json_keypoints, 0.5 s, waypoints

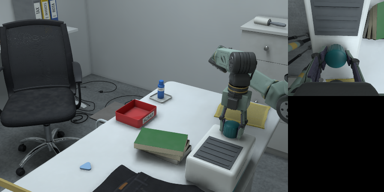R 397 193 126, 0 0 -100, 100 4 0, 52. Base. Camera 158 1101 694, 50 -74 -45, -83 -56 1
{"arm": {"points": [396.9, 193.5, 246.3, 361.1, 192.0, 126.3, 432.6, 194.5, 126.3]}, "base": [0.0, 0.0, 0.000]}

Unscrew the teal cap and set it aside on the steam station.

{"arm": {"points": [396.8, 193.5, 246.3, 353.5, 191.9, 126.3, 440.0, 194.7, 126.3]}, "base": [0.1, -0.1, 0.000]}
